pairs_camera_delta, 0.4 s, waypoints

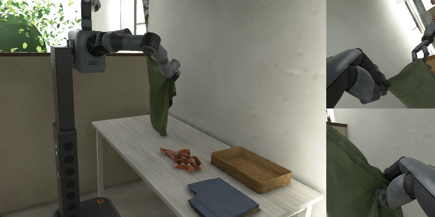R 48 -211 1879, -34 62 71, 57 -46 68, 0, tips 18 46 119, 25 61 125, 6 60 125, -13 53 121. L -124 -439 2088, 40 92 -8, -82 39 43, 0, tips 13 -36 123, 24 -48 124, 6 -49 125, -13 -48 121. Base. Camera 1548, 4 -96 -27

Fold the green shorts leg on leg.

R: position x=+18 y=-29 z=-23 rotation rx=+0.6 ry=+5.6 rz=-5.9 thumb thumb_x=+3 thumb_y=+24 thumb_z=-13 index index_x=-2 index_y=-23 index_z=-10 middle middle_x=+0 middle_y=-14 middle_z=-6 ring ring_x=+0 ring_y=+0 ring_z=+0 | L: position x=+11 y=+25 z=+16 rotation rx=-0.2 ry=-8.9 rz=-0.9 thumb thumb_x=+8 thumb_y=-37 thumb_z=-19 index index_x=-2 index_y=+23 index_z=-12 middle middle_x=+0 middle_y=+11 middle_z=-7 ring ring_x=+0 ring_y=-1 ring_z=+0 | base forward=+0 left=+0 turn_left=+0.0
